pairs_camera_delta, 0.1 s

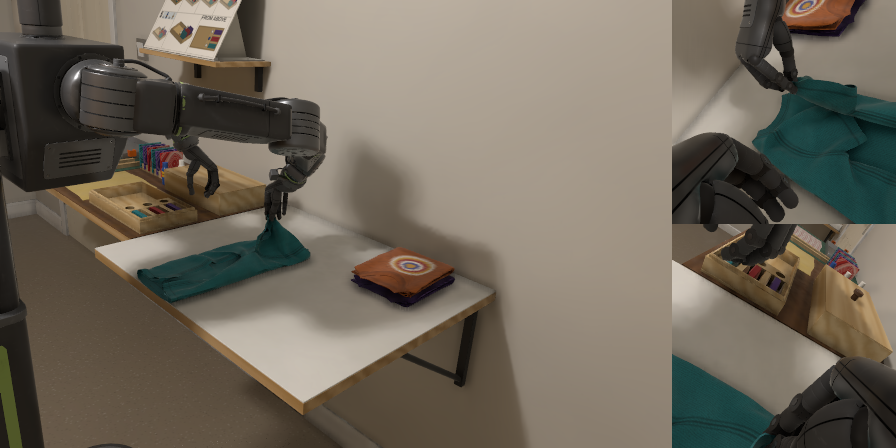R -165 -19 1416, -18 95 26, -56 -32 77, 0, tips 13 38 105, 19 45 106, 3 41 106, -10 38 102, -24 40 92. L -345 -81 1410, -21 97 14, -92 -15 -37, 25, tips 13 -21 104, 18 -58 105, 3 -58 105, -10 -58 102, -23 -60 92. Base. Camera 1385, 7 -93 -35

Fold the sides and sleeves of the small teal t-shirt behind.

R: position x=-19 y=+12 z=+23 rotation rx=-2.2 ry=+0.3 rz=-1.3 thumb thumb_x=+6 thumb_y=+39 thumb_z=-28 index index_x=-4 index_y=-26 index_z=-14 middle middle_x=+1 middle_y=-13 middle_z=-8 little little_x=+0 little_y=+0 little_z=+0 | L: thumb thumb_x=+0 thumb_y=+1 thumb_z=+0 index index_x=+0 index_y=+0 index_z=+1 middle middle_x=+0 middle_y=-1 middle_z=+0 ring ring_x=-1 ring_y=+1 ring_z=+0 little little_x=+0 little_y=+0 little_z=+0 | base forward=+0 left=+0 turn_left=+0.0
